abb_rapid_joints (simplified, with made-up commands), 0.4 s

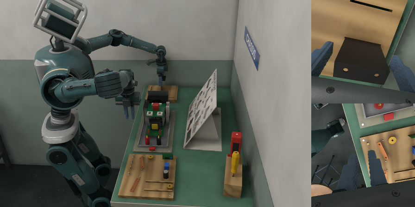R joints 122 45 -122 135 -81 69 6, 312 -161 210, 1 0 -100, 97 -24 1, 18. L joints 88 48 -114 56 -77 69 -7, 544 440 76, -3 1 -100, 24 97 1, 94. Torso joints 452. Base. Camera 308 -1383 995, 9 85 -51, 99 -13 -4
T_ROB_R: MoveAbsJ [121.7,45.3,-122.3,135.3,-80.6,68.6,5.7], v10, fine, tool0;
T_ROB_R: g_MoveTo 17.9;
T_ROB_L: MoveAbsJ [87.5,48.0,-114.1,56.4,-77.0,69.3,-7.5], v10, fine, tool0;
T_ROB_L: g_MoveTo 94.3;
Set_torso [451.8];
Set_base [0.0,0.0,0.0];

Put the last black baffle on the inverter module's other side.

T_ROB_L: MoveAbsJ [87.5,48.0,-114.1,56.4,-77.0,69.4,-7.7], v10, fine, tool0;
T_ROB_L: g_MoveTo 65.4;
